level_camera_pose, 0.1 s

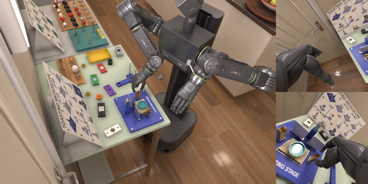R 61 950 819, -1 100 1, -91 0 -41, 17, tips 13 19 104, 13 60 105, 5 37 62, -8 34 53, -18 33 48. L 229 750 585, 0 100 0, 73 0 68, 81, tips 13 10 103, 18 -89 104, 3 -90 105, -11 -90 102, -24 -88 86. Base. Camera 1046, 5 76 64, 100 -6 0
R515737455499600501409500459017t500500500i500500500m500500500r500500500l500500500 L557687396500600500573500568081t500500500i500500500m500500500r500500500l500500500 B500500500

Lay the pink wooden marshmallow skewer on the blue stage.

R515731455499600501409500459017r500500502l501500502
